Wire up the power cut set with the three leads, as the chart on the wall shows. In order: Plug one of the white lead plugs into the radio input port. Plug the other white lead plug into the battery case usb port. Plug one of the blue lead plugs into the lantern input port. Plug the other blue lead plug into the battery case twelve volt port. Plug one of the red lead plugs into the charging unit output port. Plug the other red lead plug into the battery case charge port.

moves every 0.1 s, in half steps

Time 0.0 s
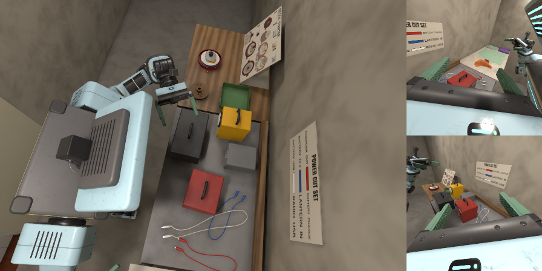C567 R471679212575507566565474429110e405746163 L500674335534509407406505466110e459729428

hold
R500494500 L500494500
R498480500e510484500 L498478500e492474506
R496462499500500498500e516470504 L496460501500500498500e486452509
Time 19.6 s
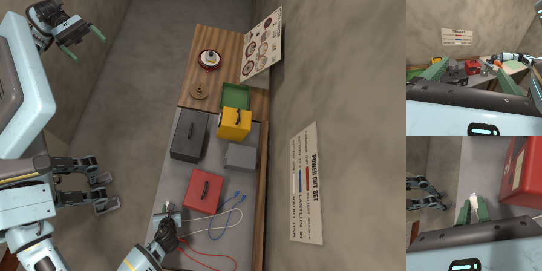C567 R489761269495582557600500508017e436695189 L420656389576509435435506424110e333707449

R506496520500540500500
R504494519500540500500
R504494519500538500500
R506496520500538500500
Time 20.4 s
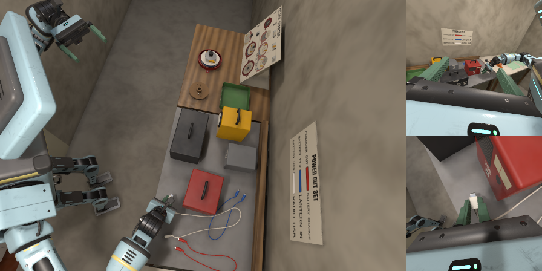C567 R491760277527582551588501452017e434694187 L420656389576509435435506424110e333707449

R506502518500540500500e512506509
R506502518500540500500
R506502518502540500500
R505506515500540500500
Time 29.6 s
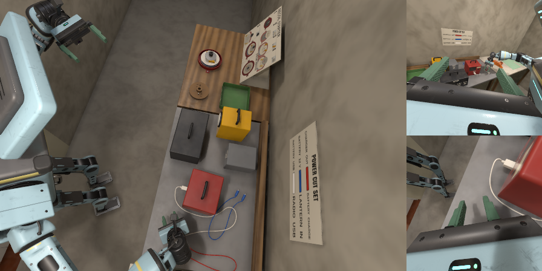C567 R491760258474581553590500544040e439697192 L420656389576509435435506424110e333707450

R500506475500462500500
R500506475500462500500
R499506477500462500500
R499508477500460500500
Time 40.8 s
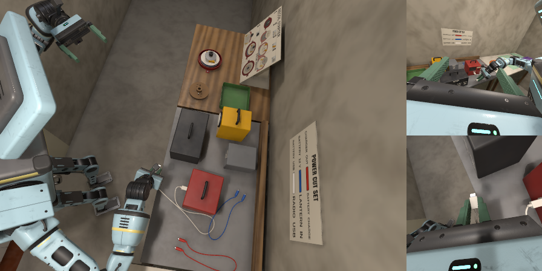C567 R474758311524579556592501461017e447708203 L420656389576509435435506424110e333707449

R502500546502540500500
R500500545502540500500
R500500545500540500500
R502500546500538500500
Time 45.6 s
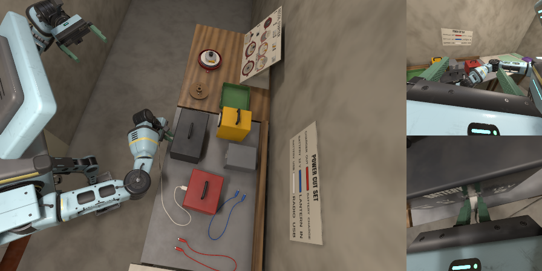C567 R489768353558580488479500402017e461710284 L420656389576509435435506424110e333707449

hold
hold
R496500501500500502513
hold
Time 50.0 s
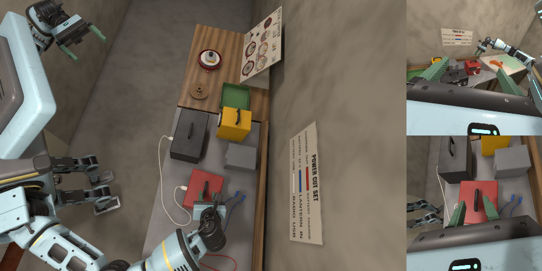C567 R529719278501576565600500498040e458685212 L420656389576509435435506424110e333707450

B512509491
B518514486
B524519482
B530523478
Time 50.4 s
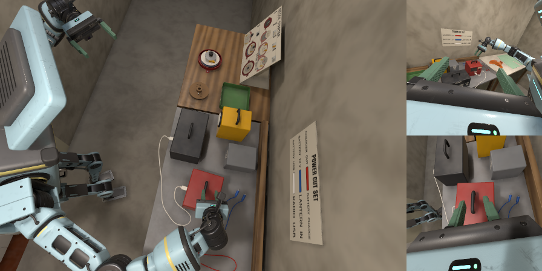C567 R532719280504576565600500494040e458685215 L429656395573509432431506427110e343707458

B535526474
B539529470
B542532468
B545534466
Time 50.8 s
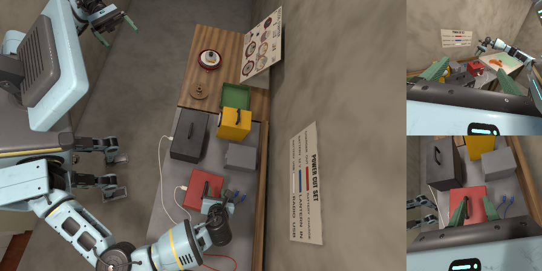C567 R539719282510576564599500485040e459685224 L447656407566509426425506434110e365707476

B548536465
B549536464
B549536464
B548535464
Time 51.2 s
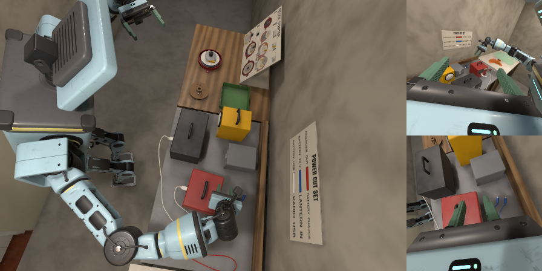C567 R548719284517576562597500474040e463685235 L470656418558509419418506442110e396707495

B546534465
B543532467
B540530470
B536528473
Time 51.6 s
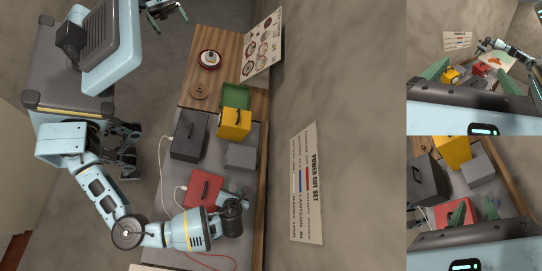C567 R555719285522576561594500466040e466685245 L489656425551509414414506450110e426707510

B532525476
B526520480
B521516484
B514511489
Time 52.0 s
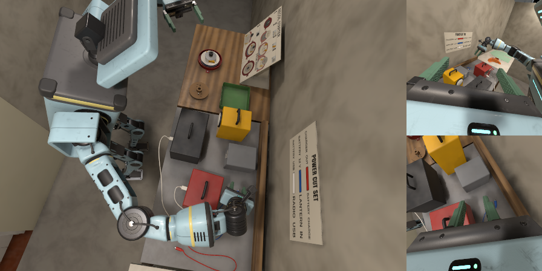C567 R561719285526576559592500460040e469685251 L504656430545509411411506456110e445707518

B508506493
hold
B501501500
B501501500
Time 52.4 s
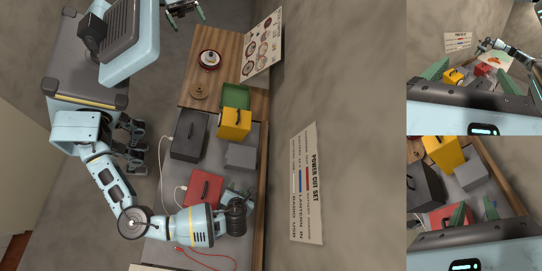C567 R561719285527576559591500459040e470685252 L505656430544509411410506456110e449707519

B502502498
B503503498
R500500500 B504503497
B505503497
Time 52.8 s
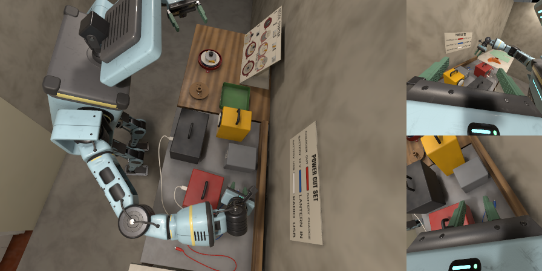C567 R562719285527576559591500458040e470685252 L507656430544509410410506457110e451707520

B505504496
B505504496
B506505495
B507505495
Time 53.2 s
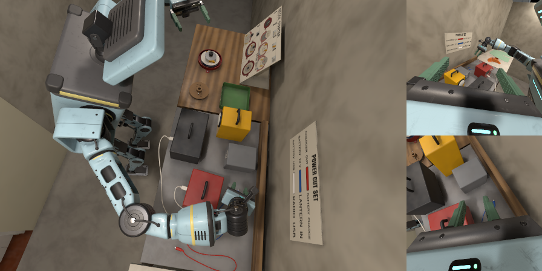C567 R563719285528576558590500457040e470685253 L510656431542509410409506458110e455707522

B507506495
B507506495
B508506494
B508506494
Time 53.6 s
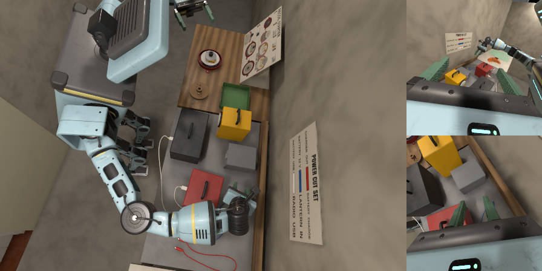C567 R564719285529576558590500456040e471685255 L513656432541509409409506459110e460707523

B508506494
B508507493
B509507493
B509507493
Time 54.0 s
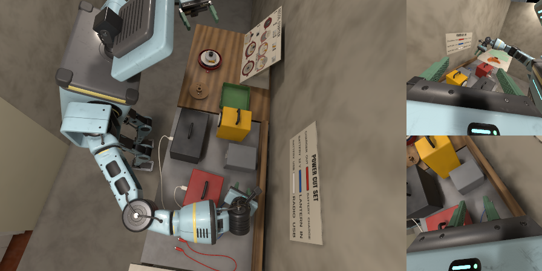C567 R566719285530576557589500454040e472685257 L518656433539509408408506461110e466707525

B509507494
B508506494
B508506494
B508506494
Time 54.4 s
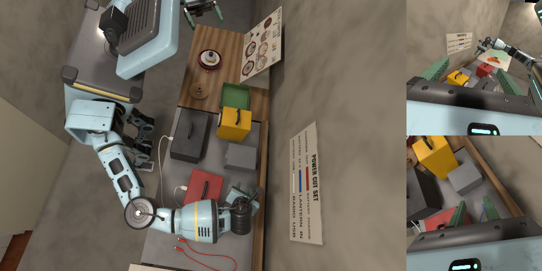C567 R567719285531576557588500452040e474685258 L523656433537509408407506463110e473707527

B508506494
B507506494
B507506494
B507506495
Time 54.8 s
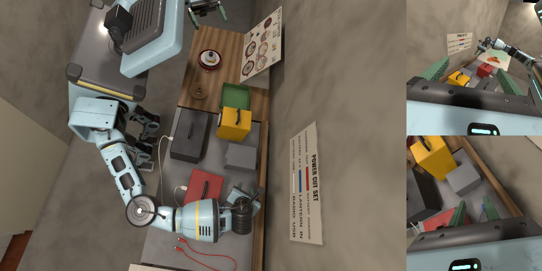C567 R569719285532576556587500451040e474685260 L526656434536509407407506465110e478707528

B506505496
B505504496
B505504496
B505503496
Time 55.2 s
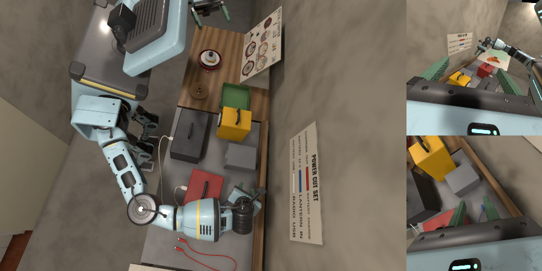C567 R570719285533576556586500450040e475685261 L529656435535509407406506466110e482707530

B504503497
hold
B502502499
hold
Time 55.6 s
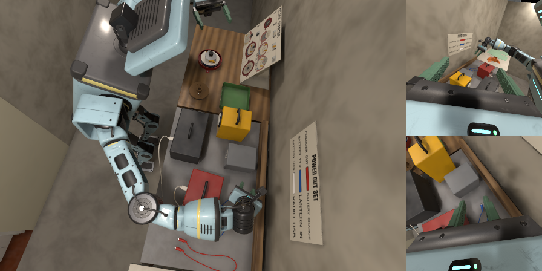C567 R570719285533576556586500449040e476685262 L531656435534509406406506466110e485707530

hold
hold
hold
hold
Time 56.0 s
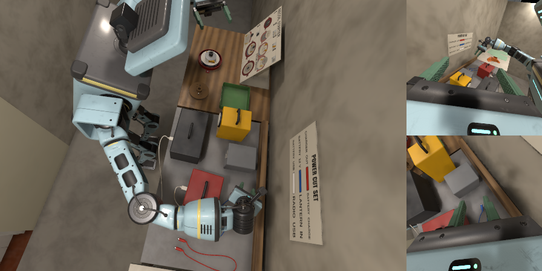C567 R570719285533576556586500449040e476685262 L531656435534509406406506466110e485707530

hold
hold
hold
hold
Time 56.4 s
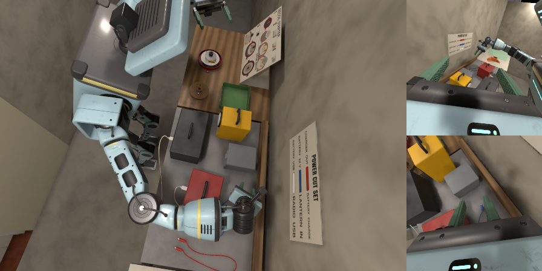C567 R570719285533576556586500449040e476685262 L531656435534509406406506466110e485707530

hold
hold
hold
hold
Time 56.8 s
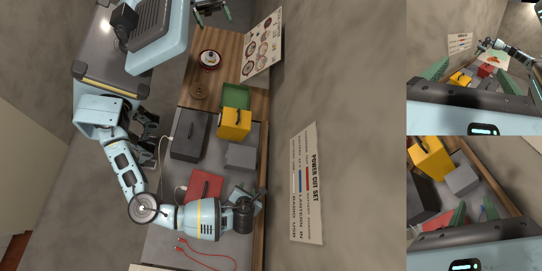C567 R571719285533576556586500449040e476685262 L531656435534509406406506466110e485707530

hold
hold
hold
hold
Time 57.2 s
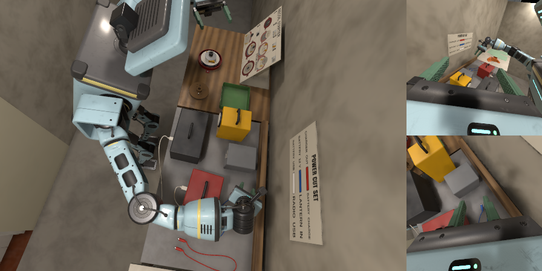C567 R570719285533576556586500449040e476685262 L531656435534509406406506466110e485707530

hold
hold
hold
hold
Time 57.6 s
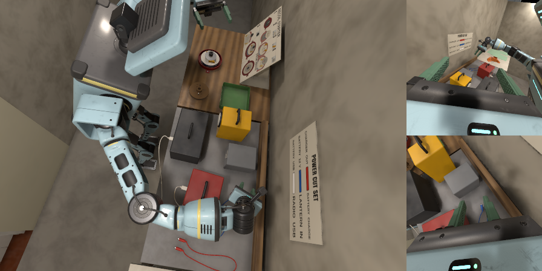C567 R570719285533576556586500449040e476685262 L531656435534509406406506466110e485707530

R502522500 L511518480506504501500
R504548499 L523538456513508505500
R507578497 L533554436519512506500
R507598496 L540564425523514507500
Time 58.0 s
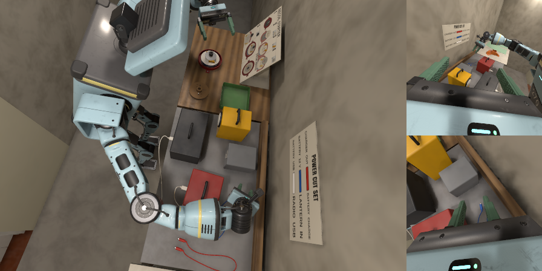C567 R571731285533576556586500449040e476688262 L536665425527520406404505473110e492708525

R507606496 L541570419525514508500
R507606497 L541572419525514508500
R507608497 L541572421525516506500
R507604497 L543572422527516506500
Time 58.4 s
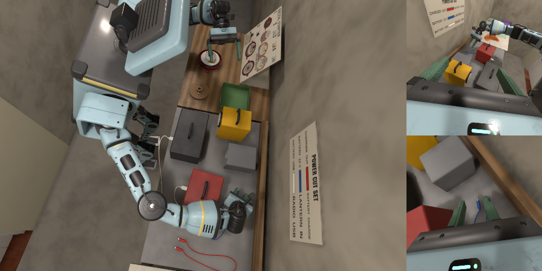C567 R573754284533576556586500450040e479698265 L545680408515538409401504486110e507708511

R507586497 L543572422528514504500
R504560499500502500500 L543570422526514504500
R500530498 L540570425526514504500
L540570425526514502500
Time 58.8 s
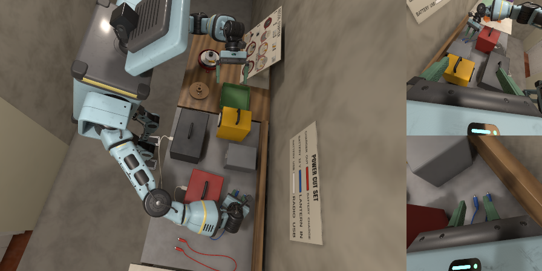C567 R573765284533576556586500449040e482704268 L554695392503555417400502498110e518707494

R500500500 L542570424527514500500
R500500500 L544568424526514502500
L544568426525514500500
L541566429525514500500
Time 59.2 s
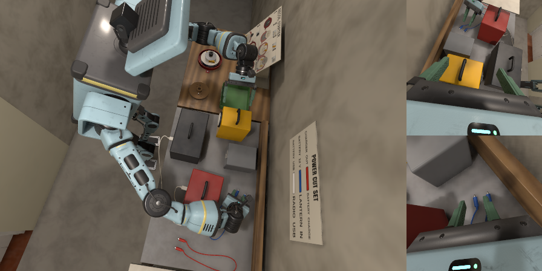C567 R573765284533576556586500449040e481704268 L563710376494570429400501510110e525702473

L534556440521512499500
L527542453517508498500
L516524475
hold
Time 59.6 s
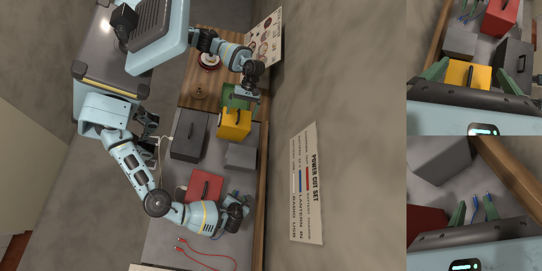C567 R573765284533576556586500449040e481704268 L568718367490577436401500515110e527698458

hold
L501500502500500500500
hold
hold
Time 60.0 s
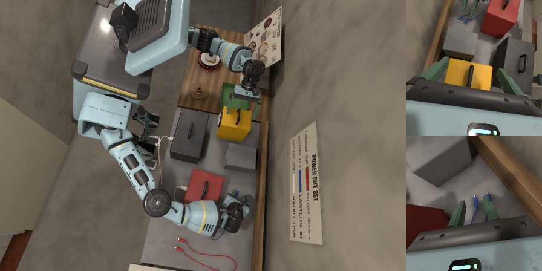C567 R573765284533576556586500449040e481704268 L568718367491577437401500515110e527698458

R501506502500500500482
R503514505
R506526510
R507534512498498501500
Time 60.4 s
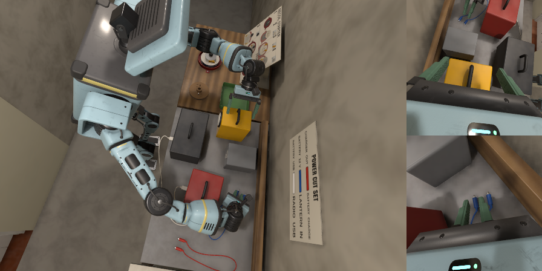C567 R574768285533576556586500449022e483705269 L568718367491577436401500515110e527698458

R506536512
R503532507500500500500
R501526502
R500522500
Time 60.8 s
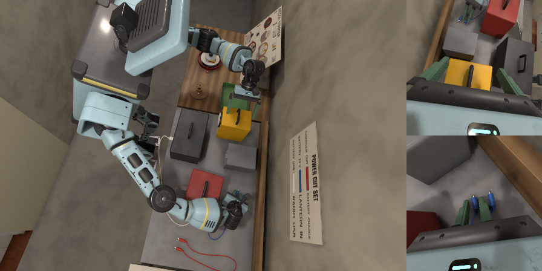C567 R574775286532577556586500450022e485709272 L568718367491577436401500515110e527698458

R500516500
R500512500
hold
hold
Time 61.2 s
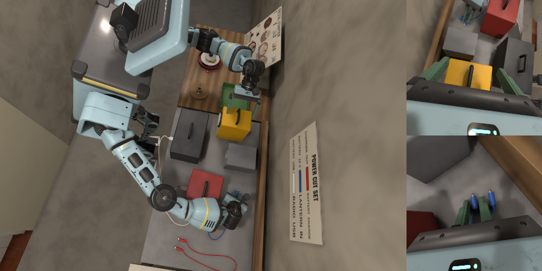C567 R574777287532577556586500450022e486710273 L568718367491577436401500515110e527698458

R500502500500500500478
hold
hold
hold
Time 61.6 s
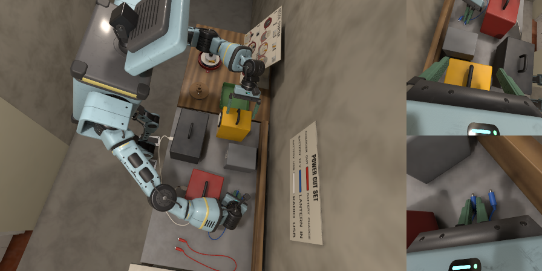C567 R574777287532577556586500450011e485710273 L568718368491577436401500515110e527698458

hold
hold
L502506500500500500460
L501514502500500500460
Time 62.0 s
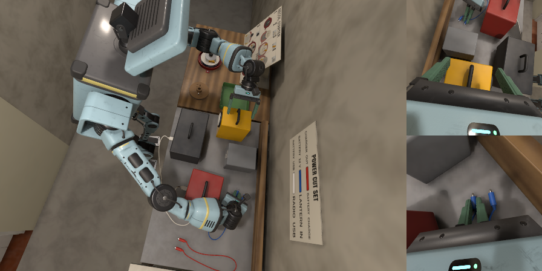C567 R574777287532576556586500450011e486710273 L568719368491577436401500515097e527698458

L503526507500498500460
L504534509500498500460
L504540507500500500469
L503540505
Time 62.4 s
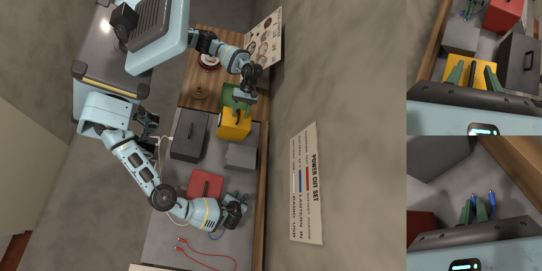C567 R574777287532576556586500450011e486710273 L569726369491577436401500514045e526702460

L501538502
L502532500
L500524500
L500514500
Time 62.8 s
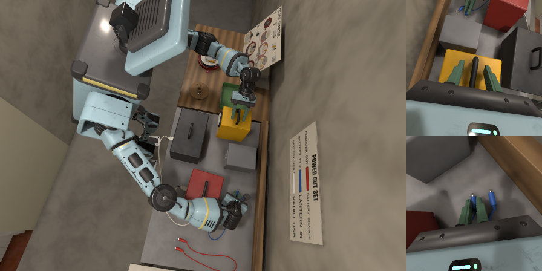C567 R574777287532576556586500450011e486710273 L569732369491577436401500515045e525706460

L502508500
hold
hold
L500500498500500500460
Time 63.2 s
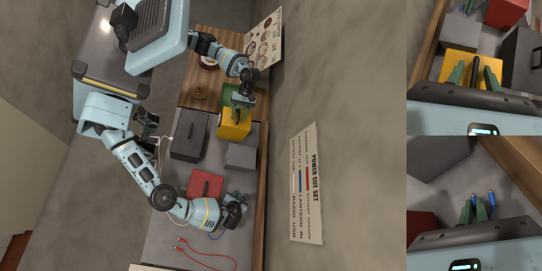C567 R574777287532576556586500450011e486710273 L569733370491577436401500514045e525706460

L500500500500500500460
L500500500500500500460
L500500500500498500471
hold
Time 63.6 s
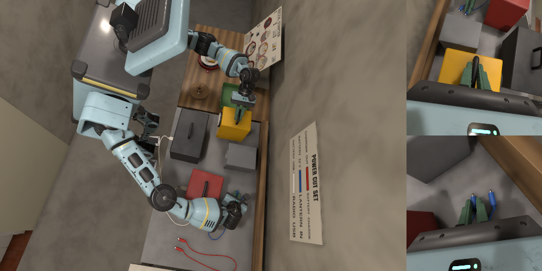C567 R574777287532576556586500450011e486710273 L569733370491577436401500514012e525706460

hold
hold
hold
L500492498
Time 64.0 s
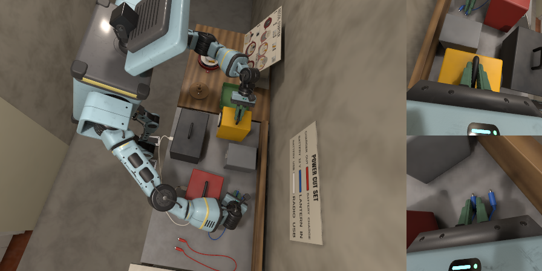C567 R574777287532576556586500450011e486710273 L569733370491577436401500514012e525706460

L500482500500502502500
L501470502500512502500
L504460507500524500500
L506462512499532498500
